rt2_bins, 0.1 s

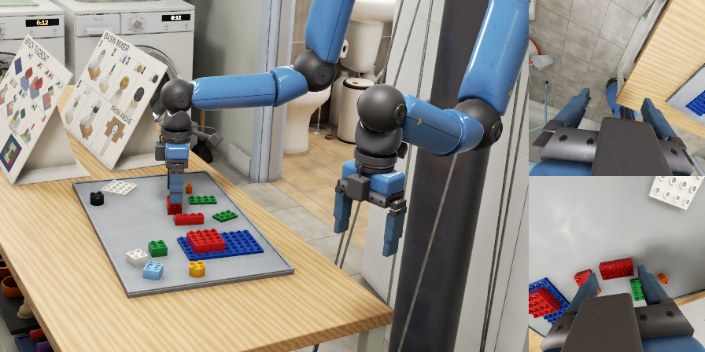R 414 -371 55, 0 0 -100, -58 -82 -1, 73. L 495 229 207, 0 0 -100, 0 -100 0, 94. Base. Camera 1514 973 808, -67 -65 -38, -71 70 7

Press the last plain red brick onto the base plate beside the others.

0 128 128 128 128 128 128 58 128 128 128 128 128 128 0 128 128 128
